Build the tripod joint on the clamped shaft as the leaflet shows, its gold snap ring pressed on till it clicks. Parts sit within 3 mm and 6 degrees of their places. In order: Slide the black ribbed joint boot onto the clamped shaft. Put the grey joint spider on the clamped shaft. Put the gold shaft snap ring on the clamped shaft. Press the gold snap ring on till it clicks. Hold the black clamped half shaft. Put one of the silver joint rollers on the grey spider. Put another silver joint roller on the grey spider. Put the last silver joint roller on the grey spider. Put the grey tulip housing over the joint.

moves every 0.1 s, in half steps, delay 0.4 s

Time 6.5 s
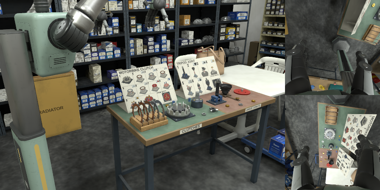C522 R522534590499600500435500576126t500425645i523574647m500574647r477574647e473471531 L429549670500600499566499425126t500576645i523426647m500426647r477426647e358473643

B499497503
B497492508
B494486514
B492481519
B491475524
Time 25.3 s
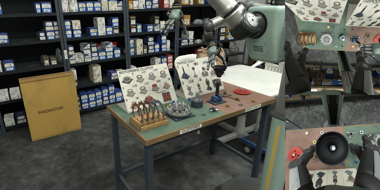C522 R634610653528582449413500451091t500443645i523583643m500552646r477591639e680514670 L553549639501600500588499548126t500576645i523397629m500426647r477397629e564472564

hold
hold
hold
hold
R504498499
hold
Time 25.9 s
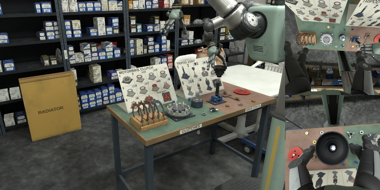C522 R634611653528582449413500451091t500443645i523583643m500552646r477591639e680514671 L553549639501600500588499548126t500576645i523397629m500426647r477397629e564472564

hold
R502508498502500502500
R500518498
R499522496502500502500
R502522498
R504524498
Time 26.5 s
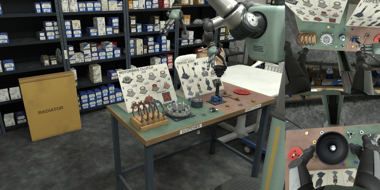C522 R634611653528582450413500451091t500443645i523583643m500552646r477591639e680514671 L553549639501600500588499548126t500576645i523397629m500426647r477397629e564472564

R504528499500500502500
R502538500
R504548499
R504554498
R502556498
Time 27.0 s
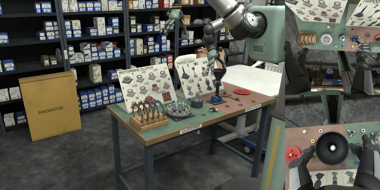C522 R633618653527583451413500451091t500443645i523583643m500552646r477591639e679518671 L553549639501600500588499548126t500576645i523397629m500426647r477397629e564472564

R502554498
R504552499
R504542499
R504530499
R502520498
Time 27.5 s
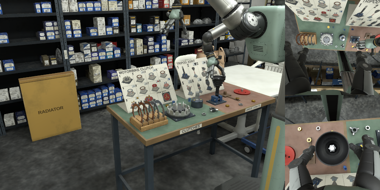C522 R633633653527583451413500451091t500443645i523583643m500552646r477591639e676529671 L553549639501600500588499548126t500576645i523397629m500426647r477397629e564472564

R502516498
hold
hold
hold
R504500499t500505501i500501499m500493501
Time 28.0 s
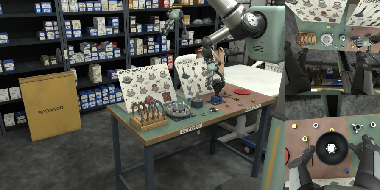C522 R633642653527583451413500451091t500443645i523583643m500552646r477591639e674536670 L553549639501600500588499548126t500576645i523397629m500426647r477397629e564472564

Rt500502500i500500499m500498500
R504500498t500499500i500500501m500501500
R504500498i500500501
Rt500498500i500500501
Rm500501500
Rt500496500i500499500m500503500
Rt500496500i500501499m500507500r500504497
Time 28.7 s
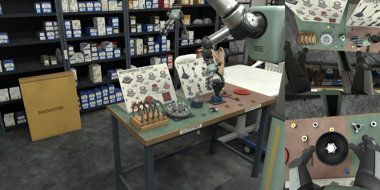C522 R633642653527583451413500451093t500442645i523584643m500553646r477591639e674536670 L553549639501600500588499548126t500576645i523397629m500426647r477397629e564472564

Rt500498500i500510494m500505500r500506495
Ri500517488r500509493
R504494498i500518486m500497500r500509492 L506502497t500498500m500502500
R504476498500500502500t500504500i500513490m500493500e502476504 L517518494500496502500t500495500m500505500
R504452501501496504500t500507500m500490500e509460507 L531542488500490502500t500492500m500508500
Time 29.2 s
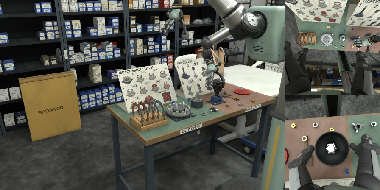C522 R633642653527583451413500451101t500439645i523583644m500558646r477592638e674536670 L553549639501600500588499548126t500576645i523397629m500426647r477397629e564472564

R512426515502482514500t500508500m500489500e529438518 L546568484501484504500t500490500m500510500
R522414529501468526500t500508500m500488500e549420524 L558590478499478506500t500490500m500511500
R539444555502456534500t500508500m500488500 L566596477499472508500t500491500m500511500
R550482578503448538500t500508500m500488500 L570604477501466508500t500493500m500511500
R553510584503446536500t500508500m500488500e560496529 L570606477501462510500t500494500m500511500
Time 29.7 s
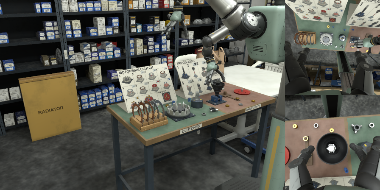C522 R634637653526583452413499450095t500441645i523602629m500553646r477599633e676531671 L555554638500600500586500551122t500571645i523397629m500431647r477397629e562474563

R549520580507446535500t500509500m500488500e565524532 L567608475501460510500t500494500m500511500
R546526573508444533500t500509500m500495500e564522528 L567608475502456512500t500493499m500511500
R543524569510442531500t500509500m500495500e561516522 L567606475504456512500t500492499m500504500
R542522563512442529500t500509500e559516519 L567606475506456511500t500492499m500505500
R542520561514440528500t500510500e561518516 L567606473506454513500t500492500m500503500
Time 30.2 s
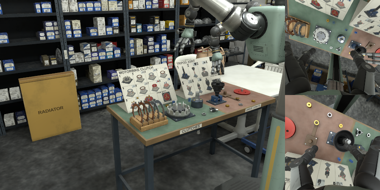C522 R643627669517591463444478420068t500451645i523603629m500536646r477598633e693517678 L571581632492600498568507573094t500559646i523397629m500447647r477397629e555484567

R538520560515440526500t500501500m500498500e556522513 L565604473506454513500t500491500
R538520562515440524500t500504500i500498502m500492499r500503498e562524512 L565606475506456513500t500491500i500502502m500518498r500502502
R538520560517442522500t500502500i500500499m500499500r500505496e553522507 L563606476507460511500t500502500i500500501m500501500r500500501
R538520558519440520500t500505500m500501500e555518505 L565608473507460511500t500501500
R535520556522440517500t500505500i500501499e555518503 L563606474507464511500t500499500
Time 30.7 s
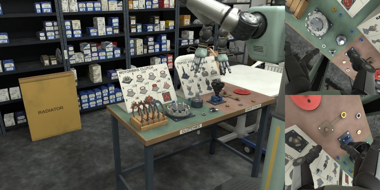C522 R655634690504598479507479402047t500464645i523603629m500529646r477598633e714523685 L590614625480598495528510595073t500549645i523397629m500458647r477397629e561500595

R535520556524440517500t500502500m500498500r500501499e553516501 L563606474507466511500
R535518556524440513500t500504499i500499500m500492498r500498502e550520500 L558594478507472509500i500498498r500498498
R535520556526440511500t500501500i500503497m500501500r500501499e548520498 L550584479507480507500i500498498r500498498
R535522556528440511500t500502500i500504496r500502498e550524496 L536562483505488505500
R536518558527440509500e550532494 L521536489502492502500
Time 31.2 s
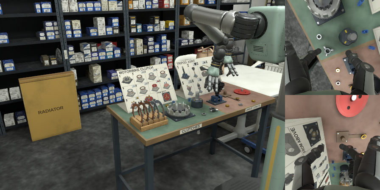C522 R664640705493600494556498417042t500467645i523599632m500527646r477601630e728527686 L606641620471596492495506600068t500546645i523399630m500460647r477399630e575521615

R538520560529440504500i500504496e547536492 L509518493502496500500e504514501
R536522560531442504500i500504496e539536493 Li500497497r500497497
R532522562534442502500e531528492
R529526567536442499500i500504496e521534493
R516526575536444499500e502534498
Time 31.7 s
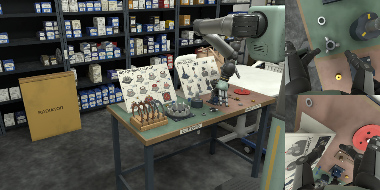C522 R675647723480597511592522467040t500470645i523599632m500527646r477601631e745534684 L618661615467594492477501597066t500543645i523399631m500459647r477399631e591542623

R500532575536446497500e478534503
R472534576538446495500
R446534569537448493500i500504496
R431530559535456491500
R427522544531466492500
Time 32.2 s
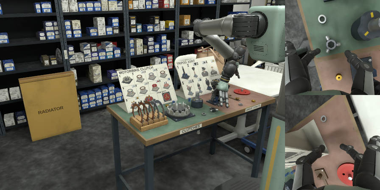C522 R682655743469591527594524526040t500470645i523599633m500528646r477601631e748542683 L618662615467594492477500597066t500543645i523399631m500459647r477399631e591542623

R439514526522476495500
R461508513512486498500i500504496
R482502504506494499500
hold
hold
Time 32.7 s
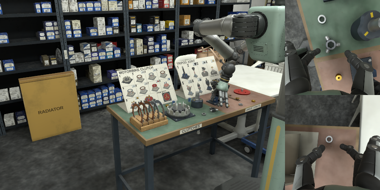C522 R670662759462584539576505564040t500470645i523598633m500528646r477601631e732551685 L618662616467594492477500597066t500543645i523399631m500459647r477399631e591542623

R498496496i500504496
hold
hold
R498496496 L498498496
R495494495i500504496 L497498494
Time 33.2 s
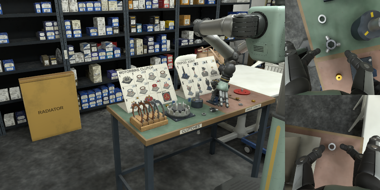C522 R665664762460582541572500569040t500470645i523598633m500528646r477601631e727554684 L618662615467594492477500597066t500543645i523399631m500459647r477399631e591542623

hold
R498496496
hold
Ri500504496
hold
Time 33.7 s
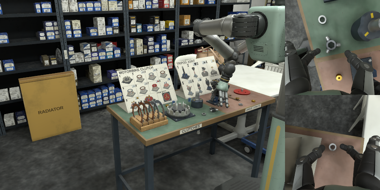C522 R664663762460582541572500569040t500470645i523598634m500528646r477601631e727554684 L618661615467594492477500597066t500543645i523399631m500459647r477399631e590542623

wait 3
Ri500504497 L488516498500496500500
L477534497500492500500
L477544497500492500500e480542484
Ri500504496 L484544498500494500500e477550481
L494534497502496500500e488542485
Ri500504497 L498520496
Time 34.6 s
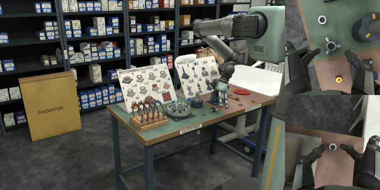C522 R664663762460582541572500569040t500470645i523598633m500528646r477601631e726554684 L616665615467594491474500597066t500543645i523399631m500459647r477399631e589545622

L502510498
hold
hold
hold
Lt500498500i500498498m500502500r500498498
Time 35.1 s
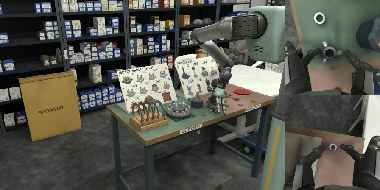C522 R664663762460582541572500569040t500470645i523601631m500528646r477601631e727554684 L613673615467594490471500596066t500543645i523399631m500459647r477399631e586553620

Lt500495500m500505500
hold
Lt500495500m500505500
Lt500495500m500505500
Lt500495500m500505500
Lt500495500m500505500
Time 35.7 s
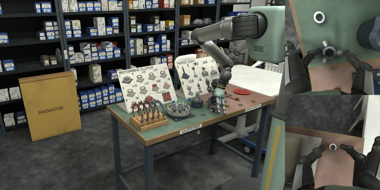C522 R664663762460582541572500569040t500470645i523603629m500528646r477601631e726554684 L614673615467594490471500596060t500540645i523400631m500462647r477400631e586553620

Lt500495500m500505500
Lt500495500m500501500
Lt500494499i500498498m500510498r500498498
Lt500482495i500501500m500528491r500501500
Lt500471489i500503503m500544480r500503503
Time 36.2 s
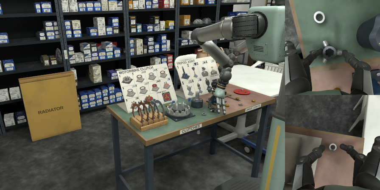C522 R664663762460582541572500569040t500470645i523603629m500528646r477601631e726554684 L614673615467594490471500596049t500535645i523400632m500468647r477400632e586553620

L499496496t500468488i500505504m500546477r500505504
L499482496500502500500t500467488i500505504m500547477r500505504
L498464498500504500500t500468488i500506504r500506504
L500438498500510498500i500505504r500505504
L500412500500518498500
L505396507500528498500i500504503r500504503
L511388521500536498500e501402504
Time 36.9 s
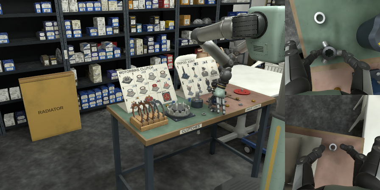C522 R664663762460582541572500569040t500470645i523603629m500528646r477601631e726554684 L613671615467594491472500596044t500532645i523406637m500470646r477406637e585551620

L521392538502540498500i500501501r500501501e519396506
L529398555502544500500e535386506
L537412570500546500500e541404503
L543426581500546502500e538430501
L544438587500542502500e538450501
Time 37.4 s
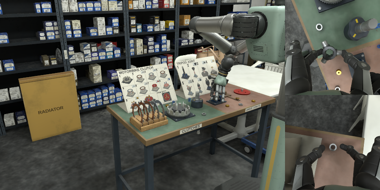C522 R664663762460582541572500569040t500470645i523603629m500528646r477601631e727554684 L615649618468595497492500600044t500532644i523412641m500469646r477412641e583533620

L546446591502540502500
L543462583502532502500
L538478574502524502500
L523504541502514502500
L510520515502508502500
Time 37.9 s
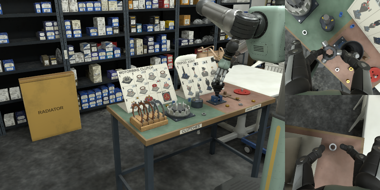C522 R664664762460582541572500569040t500470645i523603629m500528646r477601631e726554684 L626626638469595511533500594044t500532644i523412641m500469646r477412641e594510621

L500516500500504500500
L498504496
hold
L499498496502500500500
hold
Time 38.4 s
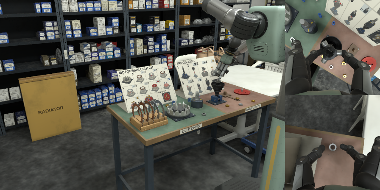C522 R664664762460582541572500569040t500470645i523603629m500528646r477601631e726554684 L634624654470594517551500586044t500532644i523413641m500469646r477413641e602509624

hold
L499498496
hold
hold
L498506500496504499500
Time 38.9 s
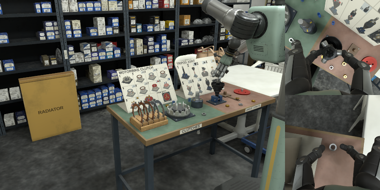C522 R664663762460582541572500569040t500470645i523603629m500528646r477601631e726554684 L634624654471594518552500586044t500532644i523413641m500469646r477413641e602509624

L497516504494506497500
L496520502
L498518500
L502512498
L502510498
L502508498
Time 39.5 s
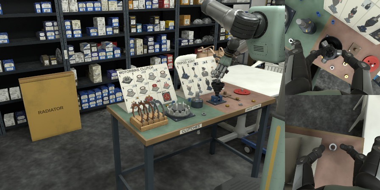C522 R664663762460582541572500569040t500470645i523603629m500528646r477601631e726554684 L633627655472595516554502584044t500532644i523413641m500469646r477413641e601512624

L500506498
L497504494
L497502492
L497500492
L497502492
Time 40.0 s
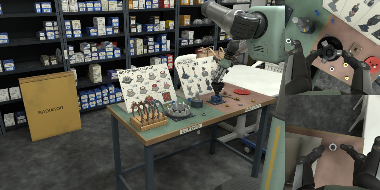C522 R664663762460582541572500569040t500470645i523603629m500528646r477601631e726554684 L634631655472595516554502584044t500532644i523413641m500469646r477413641e601514625

L497506492
L497512494
L497516494
L499516494e499524504
L499514496e492528503
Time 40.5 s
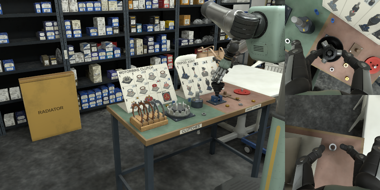C522 R664664762460582541572500569040t500470645i523603629m500528646r477601631e726554684 L633632655473595516554501584044t500532644i523413641m500470646r477413641e601515625

L499510496e488526502
hold
hold
hold
hold
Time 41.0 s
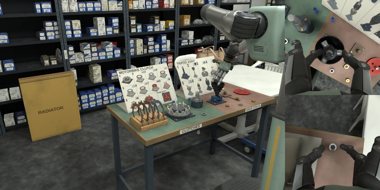C522 R664663762460582541572500569040t500470645i523603629m500528646r477601631e726554684 L633635655472595516554501584044t500532644i523413641m500470646r477413641e600520626

Lt500474491m500540483
Lt500479495i500496497m500536489r500496497
Lt500500505i500492494m500510502r500492494
Lt500527506i500493495m500476505r500493495
Lt500541501i500486489m500462501r500486489
Lt500539497
Lt500524495i500491493m500473495r500491493
R499496496 L499498496t500513496
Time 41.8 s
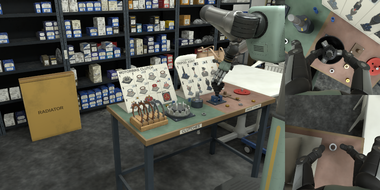C522 R664663761460582541572500569040t500470645i523603629m500528646r477601631e726554684 L633636655472595516554502584051t500536648i523410639m500468650r477410639e600521626

Lt500507497i500497497r500497497
Lm500497499
hold
L499496496t500499500m500501500
L499478496500502500500t500495500m500505500
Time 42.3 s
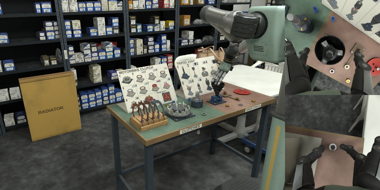C522 R664663762460582541572500569040t500470645i523603629m500528646r477601631e726554684 L633636655472595516554502584126t500574646i523399631m500427647r477399631e600521626

L503462496498502498500t500491500m500508500
L521470487498502496500t500489500m500510500
L538492479495504495500t500490499m500510499
L548512478495506495500t500491499m500510499
L550526477493506493500t500493499m500510499
